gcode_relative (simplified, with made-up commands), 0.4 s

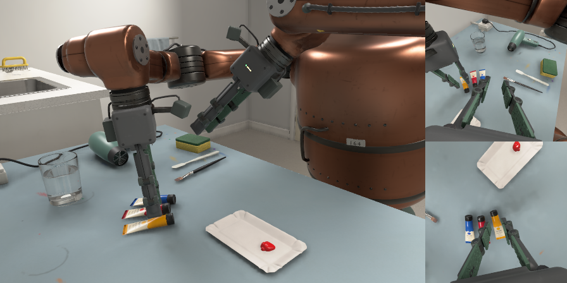R 755 -51 56, -8 4 -100, 50 87 0, 30. L 601 -78 166, 38 -60 -71, -92 -35 -19, 34. Camera 994 434 348, -59 -74 -33, -77 63 -4

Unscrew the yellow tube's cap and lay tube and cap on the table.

T1 G91 G1 X-0.1 Y0.4 Z-23.6
